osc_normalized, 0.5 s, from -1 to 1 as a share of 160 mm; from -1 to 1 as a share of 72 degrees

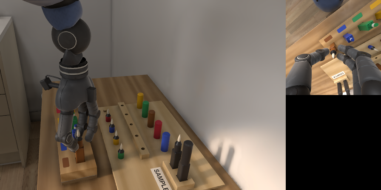R 629 -144 113, 0 0 -100, 41 91 0, 24, tips 0 -24 177, 15 22 178, -15 22 178. Camera 718 -651 517, 11 87 -47, 99 -9 6

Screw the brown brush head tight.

[0.003, -0.004, 0.001, 0.002, 0.002, 0.721, 0.69, 0.000, 0.000, 0.000, 0.000, 0.000, 0.000, 0.000, 0.000, 0.000]
